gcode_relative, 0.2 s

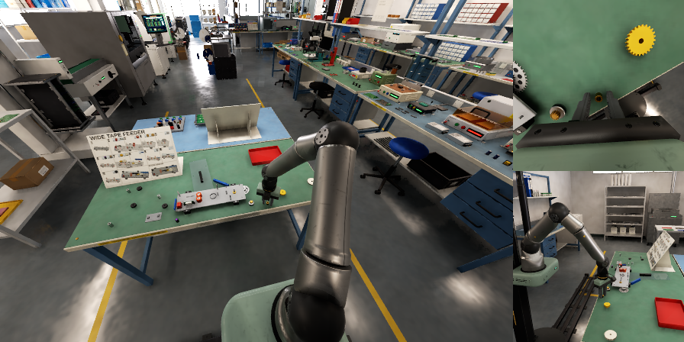R 523 -42 814, 0 0 -100, -50 -87 -1, 30. Base. Camera 13 132 1566, 70 -16 -70, -22 -98 0

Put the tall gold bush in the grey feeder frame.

G91 G1 X-0.2 Y-0.6 Z-0.6 A0.0 B0.0 C0.0 S0.0
